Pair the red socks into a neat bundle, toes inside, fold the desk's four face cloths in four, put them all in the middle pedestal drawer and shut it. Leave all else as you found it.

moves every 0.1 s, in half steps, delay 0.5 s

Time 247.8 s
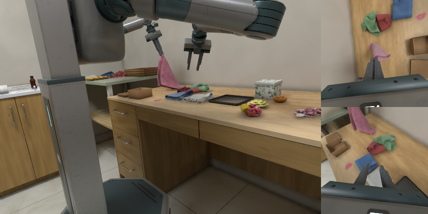C513 R542513525491576565598517493040e574476401 L502484629534594504434527430003e396441621

R484488510517492496500 L501460452492468488500
R484488510517492496500 L503470449495468488500
R482488509515492497500 L507476444495466488500e511482499
R485488509518492497500 L514480436495464488500
R485488509518492497500 L519482430492464488500
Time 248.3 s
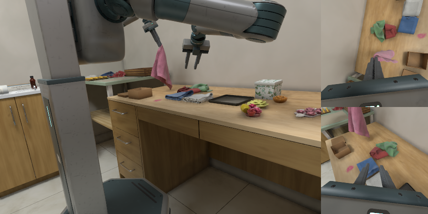C513 R539511527489568573599515501040e573479398 L501469620541591510456529415003e394436621

R485488509518492497500 L524484424492464488500
R484488510517492496500 L528486419493464486500
R482488509517490496500 L529488418493464486500
R482488509517490496500 L529488418493464486500
R485488509515492497500 L528488422492466488500
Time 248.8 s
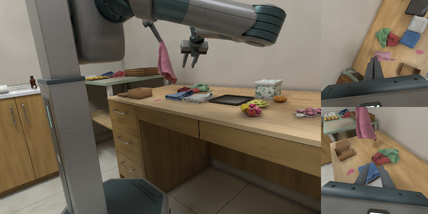C513 R536509529486559580599512508040e571482396 L503464609545587517481528406003e396433621

R485490509515492497500 L526490428493470489500
R485490509515492497500 L522494438495474491500
R486490507514494499500 L519496448496476492500
R488490508513494497500 L513496459496480492500
R489492507510496498500 L511496465498482493500
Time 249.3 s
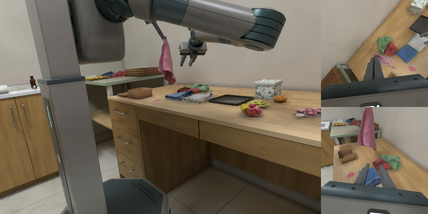C513 R533506532482549585598507516040e570484394 L509461592548584525509523403003e410429620

R489492507510494498500 L506498471497484495500
R489494504508496499500 L504498473497486495500
R491494505508496499500 L503498477498488496500
R492494504507496498500 L504498480498490496500
R492492504507496498500 L503498484500490497500
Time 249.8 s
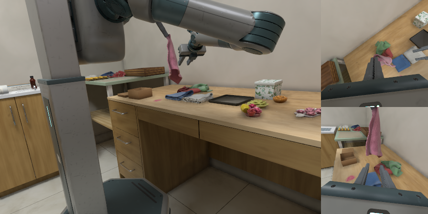C513 R531505534479541589598504521040e569486393 L513460581548582531528519406003e423426617

R492494504507496498500 L502498488500492497500
hold
hold
hold
hold
